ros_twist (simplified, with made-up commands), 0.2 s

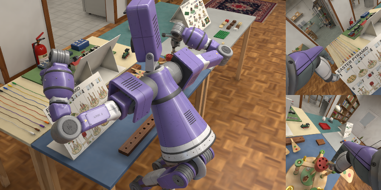R 337 -490 262, 1 -2 -100, 58 -81 3, 0, tips 16 35 124, 16 55 125, 7 45 63, -10 43 56. L 383 359 389, 0 0 -100, -100 -4 0, 24, tips 15 -19 124, 15 -75 126, 6 -43 74, -10 -40 66. Base. Camera -684 946 1167, 54 -61 -58, -74 -67 0

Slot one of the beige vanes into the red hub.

right_twist: {linear: {x: -0.001, y: -0.014, z: -0.015}, angular: {x: 0.00, y: 0.00, z: 0.04}}
right_gripper: {position: 0.000}
right_thumb: {thumb_x: 0.000, thumb_y: 0.000, thumb_z: 0.000}
right_index: {index_x: 0.000, index_y: 0.000, index_z: 0.000}
right_middle: {middle_x: 0.000, middle_y: 0.000, middle_z: 0.000}
right_ring: {ring_x: 0.000, ring_y: 0.000, ring_z: 0.000}
left_twist: {linear: {x: 0.000, y: 0.000, z: 0.000}, angular: {x: 0.00, y: 0.00, z: 0.00}}
left_gripper: {position: 0.024}
left_thumb: {thumb_x: 0.000, thumb_y: 0.000, thumb_z: 0.000}
left_index: {index_x: 0.000, index_y: 0.000, index_z: 0.000}
left_middle: {middle_x: 0.000, middle_y: 0.000, middle_z: 0.000}
left_ring: {ring_x: 0.000, ring_y: 0.000, ring_z: 0.000}
cmd_vel: {linear: {x: 0.000, y: 0.000}, angular: {z: 0.00}}
